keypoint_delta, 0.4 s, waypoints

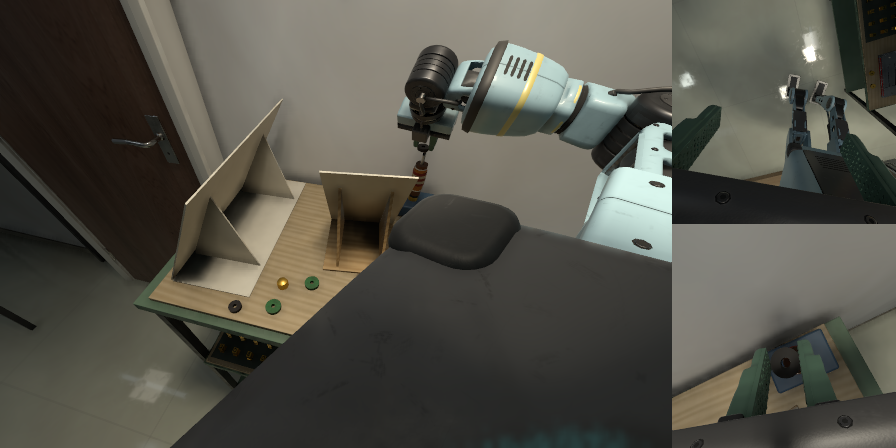R 211 333 598, 25 84 48, 88 1 -47, 26. L -312 168 -112, 0 100 0, 70 0 72, 110. Base. Head -46 46. Camera 556, 0 71 70, 100 0 0

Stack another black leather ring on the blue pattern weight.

R507502498504500498496500503 L500500500499500500500500499 B500500500 E501500
